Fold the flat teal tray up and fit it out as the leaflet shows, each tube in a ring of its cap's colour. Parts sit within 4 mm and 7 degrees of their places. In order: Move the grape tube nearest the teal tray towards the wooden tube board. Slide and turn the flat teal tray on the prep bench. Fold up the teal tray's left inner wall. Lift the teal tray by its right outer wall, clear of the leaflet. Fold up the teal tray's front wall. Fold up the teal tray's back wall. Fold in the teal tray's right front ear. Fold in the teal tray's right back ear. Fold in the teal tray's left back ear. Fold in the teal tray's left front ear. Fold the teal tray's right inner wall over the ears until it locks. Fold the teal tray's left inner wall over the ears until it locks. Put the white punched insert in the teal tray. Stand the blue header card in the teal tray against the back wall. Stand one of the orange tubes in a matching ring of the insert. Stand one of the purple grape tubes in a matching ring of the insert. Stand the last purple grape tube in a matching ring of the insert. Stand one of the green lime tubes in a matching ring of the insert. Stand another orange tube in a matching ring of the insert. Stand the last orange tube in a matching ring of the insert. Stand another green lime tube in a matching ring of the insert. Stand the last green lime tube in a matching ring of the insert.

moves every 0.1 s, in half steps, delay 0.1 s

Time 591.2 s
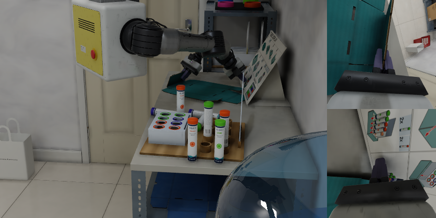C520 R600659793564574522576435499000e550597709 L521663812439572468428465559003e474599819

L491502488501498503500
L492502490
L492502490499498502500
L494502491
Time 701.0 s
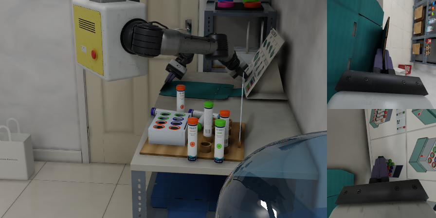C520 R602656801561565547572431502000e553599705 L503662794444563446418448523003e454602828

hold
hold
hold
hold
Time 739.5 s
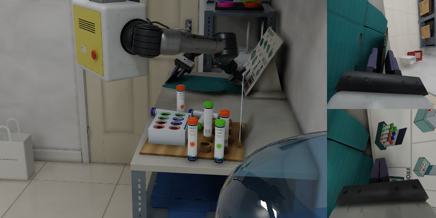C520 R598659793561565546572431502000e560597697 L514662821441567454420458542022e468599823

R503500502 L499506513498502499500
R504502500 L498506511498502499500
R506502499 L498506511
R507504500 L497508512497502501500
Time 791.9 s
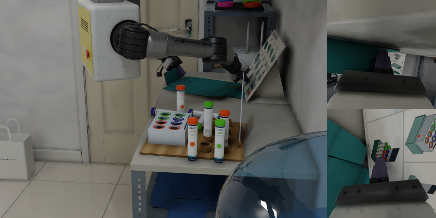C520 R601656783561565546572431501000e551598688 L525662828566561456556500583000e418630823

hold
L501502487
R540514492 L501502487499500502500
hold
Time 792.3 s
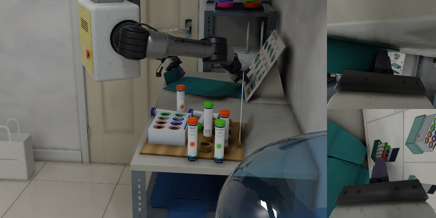C520 R601656783561565546573431501000e551598688 L525662827566561457555500583000e417630823

L501502487
L501502487
L501502487
L501504487497498501500
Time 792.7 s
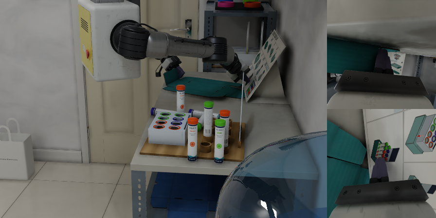C520 R601656783561565546573431501000e551598688 L524662827566562457555500583000e416629823

hold
R540516492 L501502487
L502502485
hold
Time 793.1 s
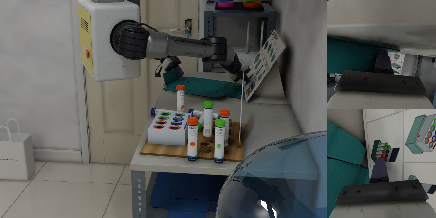C520 R601656783561565546572431501000e551598688 L524662826567561457554500584000e415629823

L501504487499500502500
L501502487
L501502487
L501504487
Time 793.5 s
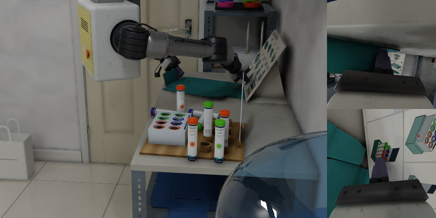C520 R601656783561565546572431501000e550598688 L523662826567561458554500584000e415629823

L501504487
L501502487
L501502487499498502500
hold
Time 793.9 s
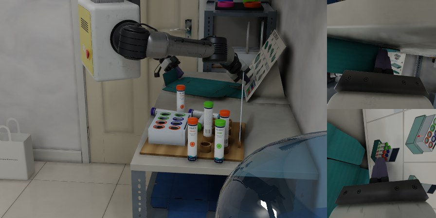C520 R601656783561565546572431501000e551598688 L523662825567562458553500585000e414629823

hold
L505502489497502501500
hold
hold
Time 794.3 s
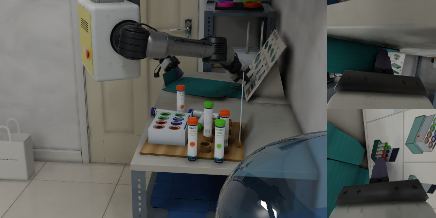C520 R601656783561565546572431501000e550598688 L522662825567562458553500585000e414629823

hold
hold
L505502491
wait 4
R541516490 L505502491
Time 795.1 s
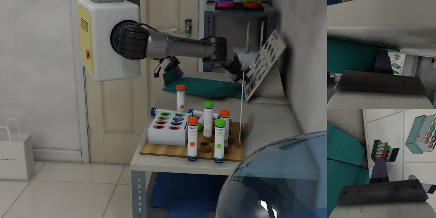C520 R601656783561565546572431501000e550598688 L522662825567562458553500585000e414629823

L505502489500500500500
L503502488
L503502488
L503502488497500501500
L503502488
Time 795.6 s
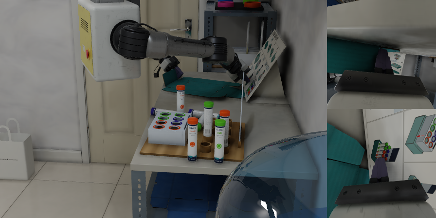C520 R601656783561565546572431501000e551598688 L522662825567562459553499585000e413628822

R508498498500500500500 L508500498500500500500
hold
hold
R508502498
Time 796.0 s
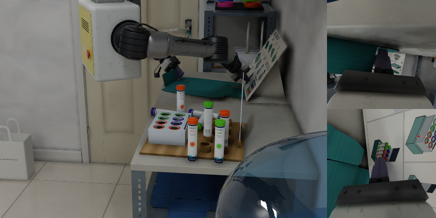C520 R601656783560565546573432502000e551598688 L523662824567561459553499585000e413628823

hold
hold
hold
hold
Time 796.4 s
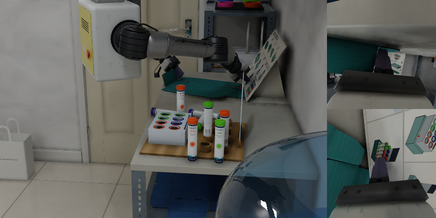C520 R601656783560565546573432501000e551598688 L523662824567562459553499585000e413628823

R514500497 L502500497
R519502493499500497500 L500500496
R522502490 L499502494
R526504488500500496500 L498502492500498500500
R530504486
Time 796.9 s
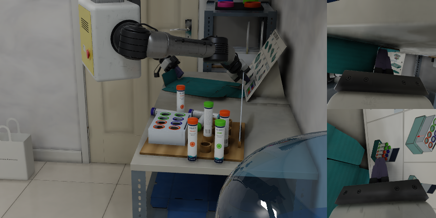C520 R601656783560565546573431502000e551598687 L522662824568562459552499585000e412628822

R534506486 L500500493
R536504484 L501502491
hold
L502502489497498501500
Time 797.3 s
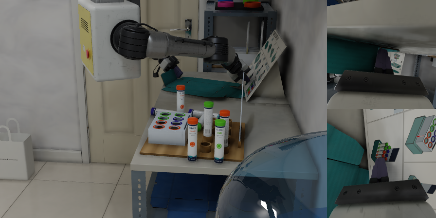C520 R601656783560565547573431502000e552598687 L522662824568562460552499586000e412628822

L500502488
L500502488
L502502489500500500500
L502502489
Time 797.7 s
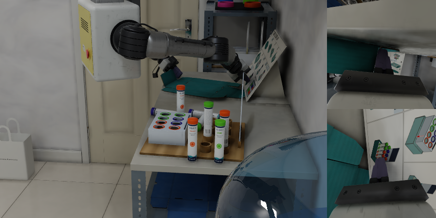C520 R601656783560565547573431502000e552598687 L521662823568561460551499586000e411628822

L502502489
L500502488499498502500
L502502489
L502502489
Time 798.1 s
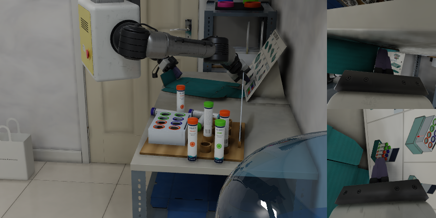C520 R601656782560565547573431502000e552598687 L520662823569562461550499587000e410627822

L502502489
L502502489498498499500
L502502489
L502502489
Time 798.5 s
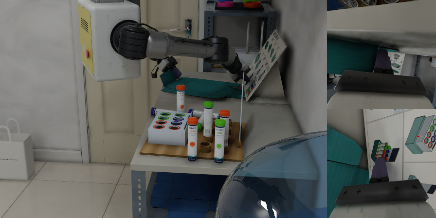C520 R601656782560565547573431502000e552598686 L520662822569561462549499587000e409627822

L503502488
L502500489
L502500489
L504502490499498502500
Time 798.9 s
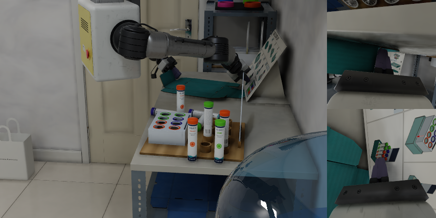C520 R601655782560565547573431502000e552598687 L519662821569561462549499587000e408627822

hold
L508500495500500500500
hold
hold
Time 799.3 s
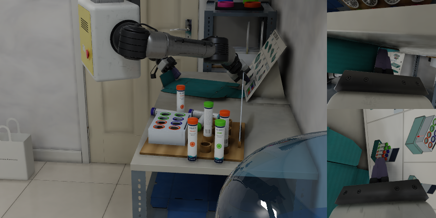C520 R601656782560565547573431502000e552598687 L519662821569562463548499588000e408627822

hold
hold
hold
hold
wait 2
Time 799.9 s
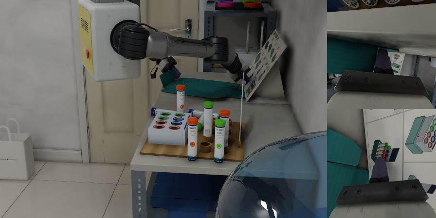C520 R601656782560565547573431502000e552598687 L519662821569562463548499588000e408627822

L506500494
L504500493
R536506484 L504502490
L502502489498498499500
R537506483
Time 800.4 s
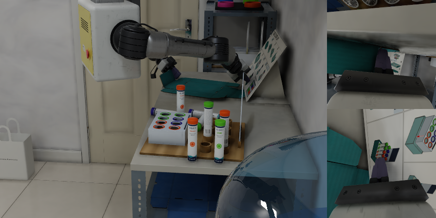C520 R601655782560565547573431502000e552598686 L519662821570561463548499588000e407627822

L500502488
L502500489499500502500
L503502488
L503502488
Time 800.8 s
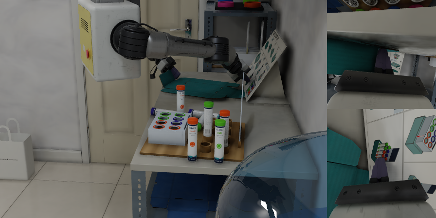C520 R601655782560565547573431502000e552598686 L518662820570561463547499588000e407627821

L501502487500498500500
L504500490
L505500491
L505500491
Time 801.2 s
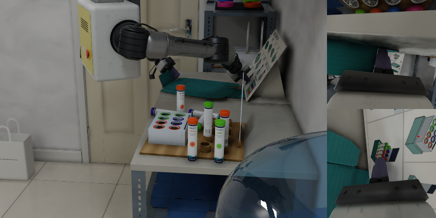C520 R601656782560565547573431502000e552598686 L517662819570562464546499589000e406626821

L505500491498498499500
L504500490
L503502488
L503502488499500502500
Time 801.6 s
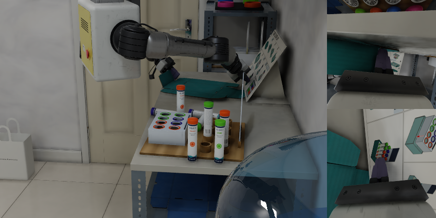C520 R601656782560565547573431502000e552598686 L517662819571561465545498589000e405626821

L501502487
hold
L504500493498498499500
L504498493
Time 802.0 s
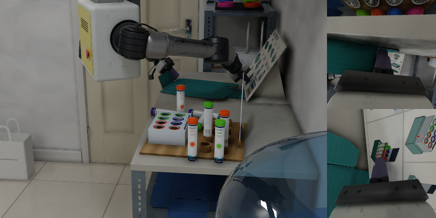C520 R601655782560565547572431502000e552598686 L516662818571561465545499589000e404626821

hold
L505500491
L504500493500498500500
hold
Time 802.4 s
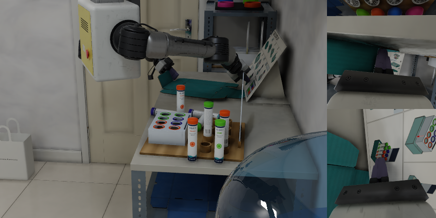C520 R601655782560565547573431502000e552598686 L516662817571561466544499590000e403626821

hold
hold
L509500496
hold
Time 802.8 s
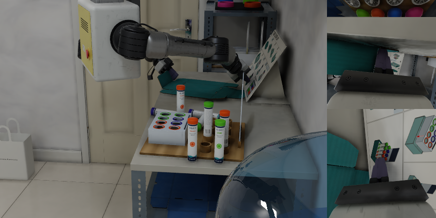C520 R601656782560565547573431502000e552598686 L516662817571561466544499590000e403626821

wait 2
L505500491
hold
L505500489
R537506483 L503500488
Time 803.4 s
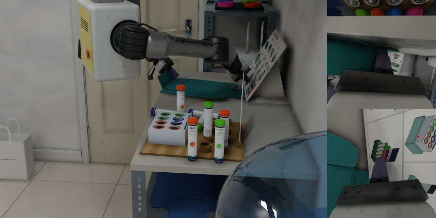C520 R601655782560565547573431502000e552598686 L516662817571561466543499590000e403626821

L503502488500498500500
L504500493500498500500
L504500493
L505500491
